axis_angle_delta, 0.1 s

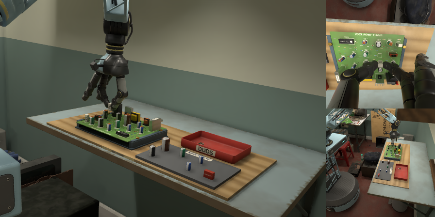R 708 382 916, -1 5 -100, -10 99 5, 8, tips 0 -18 175, 30 103 173, 0 14 177, -30 95 176. Base. Camera -1 -534 1213, 71 66 -26, 69 -72 8

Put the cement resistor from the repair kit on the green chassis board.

position: 0.0 0.0 -0.1; rotation: 0.87 -0.42 0.27 0.1; gripper: 0.0; thumb: 0.0 1.0 -0.3; index: 0.0 0.5 -0.3; middle: 0.0 -1.6 -0.7; ring: 0.0 0.0 0.0
base: 0.0 0.0 0.0
